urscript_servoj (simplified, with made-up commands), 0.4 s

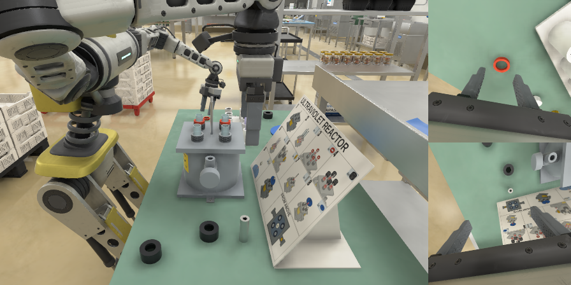R joints 138 57 -125 100 -65 93 -144, 420 -309 331, 0 0 -100, 0 100 0, 110. L joints 85 86 -113 85 -79 75 -148, 299 514 44, -20 -16 -97, 61 -79 0, 53. Torso joints 377. Base. Camera 370 -763 523, -2 89 -45, 100 3 1
right: servoj([2.4088, 0.9922, -2.1761, 1.7379, -1.1331, 1.6318, -2.5186])
right: rq_move(0)
left: servoj([1.4891, 1.5083, -1.9756, 1.4841, -1.3724, 1.3004, -2.5757])
left: rq_move(133)
set_torso([0.377])
set_base([0.000, 0.000, 0.0000])

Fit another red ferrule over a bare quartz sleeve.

left: servoj([1.4812, 1.5016, -1.9791, 1.4826, -1.3726, 1.2861, -2.5720])
set_base([0.000, 0.000, -0.0001])
